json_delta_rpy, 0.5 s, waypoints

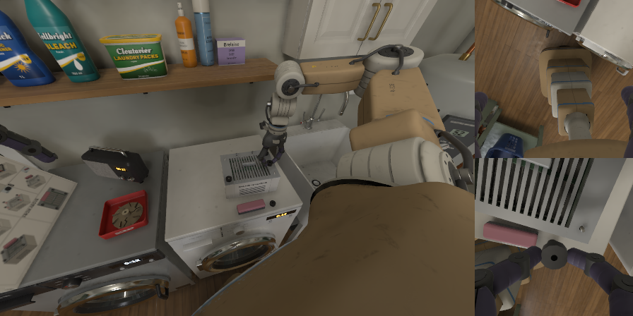R 291 -458 202, 0 1 -100, -33 -95 -2, 21, tips 0 -19 145, 0 19 145. L 398 95 486, 0 0 -100, 0 -100 0, 126, tips 0 75 146, 0 -74 147. Base. Head -45 44. Camera 73 -61 646, 51 -51 -70, -71 -71 0

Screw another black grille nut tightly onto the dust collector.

{"right": {"position": {"x": -11.6, "y": -41.6, "z": -35.7}, "rotation": {"roll": -0.6, "pitch": 0.2, "yaw": 22.9}, "grip": 0.05, "thumb": {"thumb_x": 0.0, "thumb_y": 11.4, "thumb_z": -4.0}, "index": {"index_x": 0.0, "index_y": -17.1, "index_z": -6.9}}, "left": {"position": {"x": 0.3, "y": 0.4, "z": -0.1}, "rotation": {"roll": 0.1, "pitch": 0.0, "yaw": 0.0}}}
